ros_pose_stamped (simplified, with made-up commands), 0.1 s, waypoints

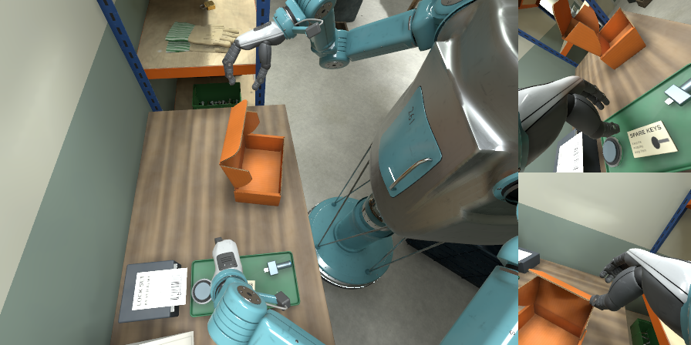R 530 -93 287, 18 43 -89, 98 2 21, 40, tips 15 19 125, 22 75 125, 4 75 125. L 520 295 81, 13 5 -99, -38 92 0, 43, tips 15 -18 125, 21 -76 126, 4 -76 126. Base. Camera 449 376 684, 4 -49 -87, -99 -12 2
right_pose: {position: {x: 0.5304, y: -0.0927, z: 0.2872}, orientation: {x: -0.664, y: -0.709, z: -0.223, w: 0.082}}
right_gripper: {position: 0.0404}
right_thumb: {thumb_x: 0.0152, thumb_y: 0.0195, thumb_z: 0.1245}
right_index: {index_x: 0.0215, index_y: 0.0749, index_z: 0.1249}
right_middle: {middle_x: 0.0038, middle_y: 0.0748, middle_z: 0.1254}
left_pose: {position: {x: 0.5203, y: 0.2951, z: 0.0807}, orientation: {x: -0.194, y: 0.979, z: 0.013, w: 0.068}}
left_gripper: {position: 0.0430}
left_thumb: {thumb_x: 0.0150, thumb_y: -0.0182, thumb_z: 0.1248}
left_index: {index_x: 0.0215, index_y: -0.0760, index_z: 0.1258}
left_middle: {middle_x: 0.0044, middle_y: -0.0763, middle_z: 0.1256}
base: {forward: 0.0000, left: 0.0000, turn_left: 0.000}

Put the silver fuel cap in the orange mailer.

right_pose: {position: {x: 0.5313, y: -0.0918, z: 0.2864}, orientation: {x: -0.663, y: -0.709, z: -0.228, w: 0.079}}
right_gripper: {position: 0.0410}
right_thumb: {thumb_x: 0.0156, thumb_y: 0.0187, thumb_z: 0.1240}
right_index: {index_x: 0.0215, index_y: 0.0755, index_z: 0.1251}
right_middle: {middle_x: 0.0045, middle_y: 0.0751, middle_z: 0.1249}
left_pose: {position: {x: 0.5263, y: 0.3069, z: 0.0754}, orientation: {x: -0.189, y: 0.980, z: 0.012, w: 0.063}}
left_gripper: {position: 0.0747}
left_thumb: {thumb_x: 0.0150, thumb_y: -0.0019, thumb_z: 0.1248}
left_index: {index_x: 0.0215, index_y: -0.0918, index_z: 0.1257}
left_middle: {middle_x: 0.0045, middle_y: -0.0916, middle_z: 0.1253}
base: {forward: -0.0001, left: -0.0002, turn_left: 0.000}
